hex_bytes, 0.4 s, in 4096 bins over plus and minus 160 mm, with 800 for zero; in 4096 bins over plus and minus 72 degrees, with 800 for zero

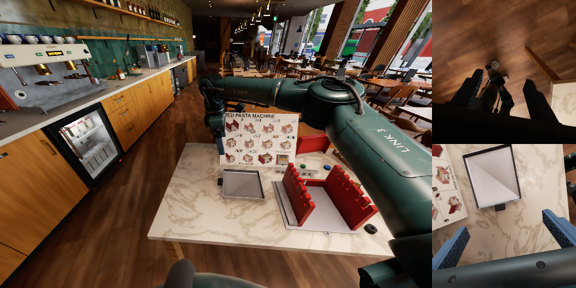R 25 312 454, 19 98 -3, -8 -2 -100, 110. L -459 325 58, 1 100 0, 41 0 91, 61. Base. Head -11 35. Camera 586, 0 58 82, 100 0 0

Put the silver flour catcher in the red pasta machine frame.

7DF7FD8C28008008000DF80080080080080080071C800800800800800
